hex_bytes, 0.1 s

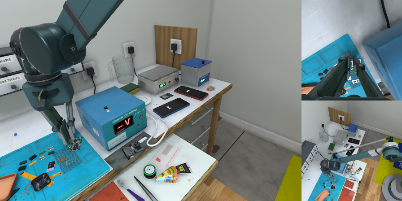R -308 385 443, 1 100 0, 98 -1 20, 8. Camera 412, -3 52 86, 100 6 0

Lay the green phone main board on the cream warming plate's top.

8027FC7C1800800800FFF
